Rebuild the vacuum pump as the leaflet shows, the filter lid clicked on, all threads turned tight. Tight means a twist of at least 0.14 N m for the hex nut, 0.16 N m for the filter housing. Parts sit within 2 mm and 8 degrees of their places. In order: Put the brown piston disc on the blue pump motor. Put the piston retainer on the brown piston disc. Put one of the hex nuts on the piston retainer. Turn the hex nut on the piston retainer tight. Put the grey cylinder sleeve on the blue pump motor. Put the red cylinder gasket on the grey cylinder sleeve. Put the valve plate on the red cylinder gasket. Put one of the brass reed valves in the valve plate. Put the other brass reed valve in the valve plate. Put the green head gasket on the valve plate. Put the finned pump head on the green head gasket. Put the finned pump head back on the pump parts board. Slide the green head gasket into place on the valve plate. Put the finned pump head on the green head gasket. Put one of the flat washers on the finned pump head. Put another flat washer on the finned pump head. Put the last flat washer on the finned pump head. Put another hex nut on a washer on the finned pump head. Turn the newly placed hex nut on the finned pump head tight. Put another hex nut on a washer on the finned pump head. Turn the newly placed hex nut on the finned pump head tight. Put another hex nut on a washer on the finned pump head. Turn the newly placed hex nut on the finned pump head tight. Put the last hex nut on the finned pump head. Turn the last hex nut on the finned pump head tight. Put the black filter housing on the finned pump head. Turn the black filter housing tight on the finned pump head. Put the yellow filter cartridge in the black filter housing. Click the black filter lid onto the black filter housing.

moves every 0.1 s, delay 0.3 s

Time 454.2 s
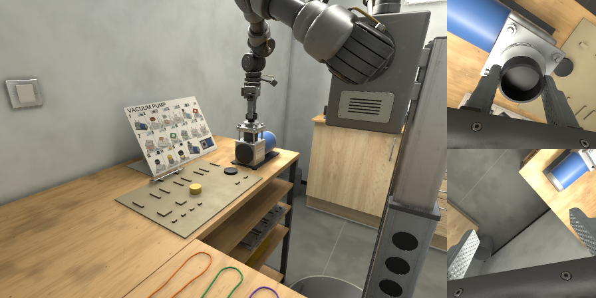C520 R595483544499600500409499459110e659422551 L531560510500600500468500405049e522454457

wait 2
L500499500
hold
L500500501500487500500
L500500500500465500500
L500500500500446500500
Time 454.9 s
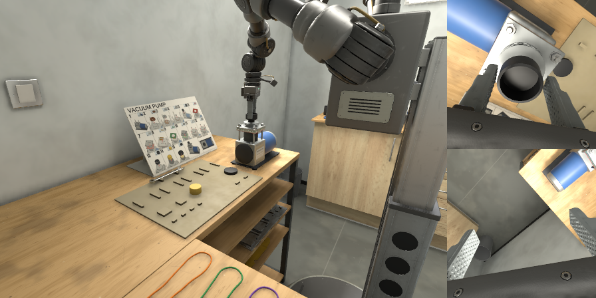C520 R595483544499600500409499459110e659422551 L531560510500600500469500405057e522454457

L499500500500438500500
L499500500500436500500
L499500500500436500500
L500500499500437501500
L500500499500437500500
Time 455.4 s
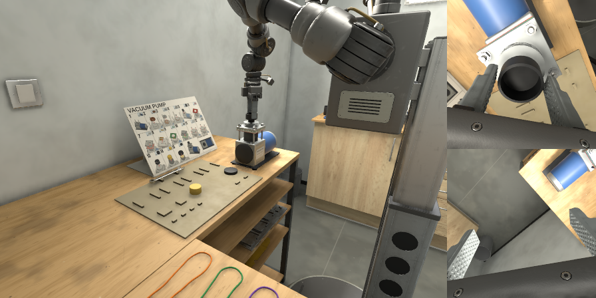C520 R595483544499600500409499459110e659422551 L531560510500600500539500408057e516460456

L500500500500436500500
L500500500500437500500
L500500500500436500500
L500500499500437500500e495510500
L500500499500437500500e499504501
